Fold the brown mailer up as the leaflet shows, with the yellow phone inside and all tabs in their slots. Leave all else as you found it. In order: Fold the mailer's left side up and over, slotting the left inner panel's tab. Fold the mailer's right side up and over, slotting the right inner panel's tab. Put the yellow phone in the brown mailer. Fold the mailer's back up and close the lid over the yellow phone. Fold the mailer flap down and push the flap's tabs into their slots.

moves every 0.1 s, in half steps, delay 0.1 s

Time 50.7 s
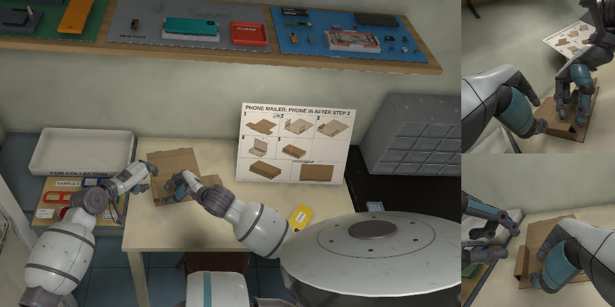C549 R477775433429570500500501600019t522531653i522586654m509554593e615768357 L462760435533581549454559433016t521468653i523417655m509446592e410741282

R508472501t498494501
R514460503503498499500t500501500i499500500e514484520 L506496500497498497500t500501500i499497500
R522462509512490496500t501504500i500499501 L523490502487492490500t500502500
R531466514523482492500i500499500 L538484506478484485500
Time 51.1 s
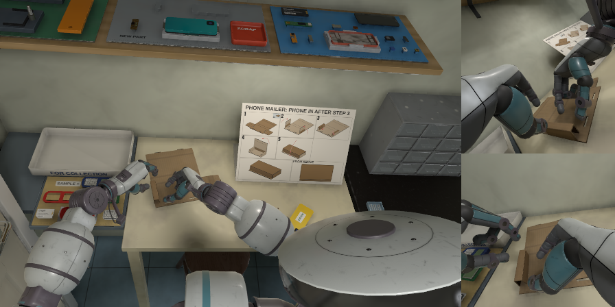C549 R478770433430571499500501600025t521525654i522587654m509554593e616767359 L462760435533581548456559432017t521468653i523416655m509446592e410740282

R538474517526476489500 L548486510475482482500i500499500
R545480517526476489500 L554494510474480479500
R550486520526476489500 L557500509474480479500
R554488521528476489500e579456529 L562500507473480481500
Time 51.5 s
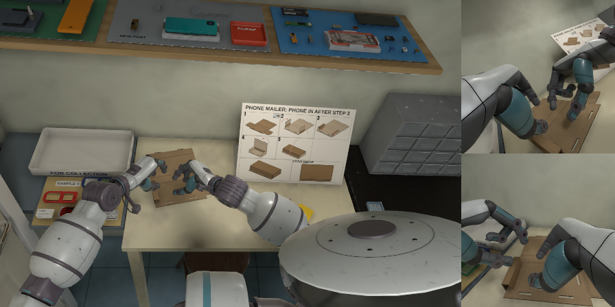C549 R486764436435576503485484597021t522529654i522586655m509554593e628760366 L472758436539584538471550418020t521470653i523414655m509446592e407736288

R557488524527476491500e582450528 L565502508471480480500
R559492525527476491500e580448525 L567504509474480479500
R561494524525476490500 L569510510474482479500
R561494524526476489500 L569510510473482481500
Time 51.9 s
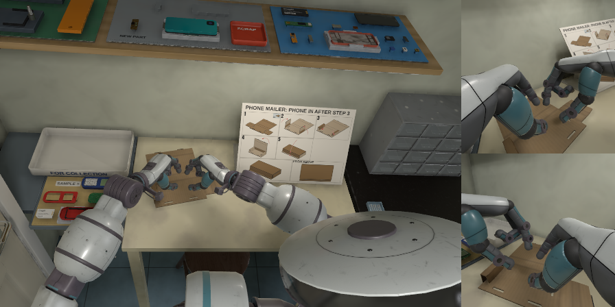C549 R498762441440580508467466588021t522529654i522586655m509554593e644750371 L486758437547584527490535407020t521470653i523414655m509446592e416747295

R561494524528476489500 L567510509473482481500
R561498524527476491500 L565514508473480481500
R560502523525478490500 L564518508473480481500
R558502523526478489500t500503499i500499500 L561516509473482481500
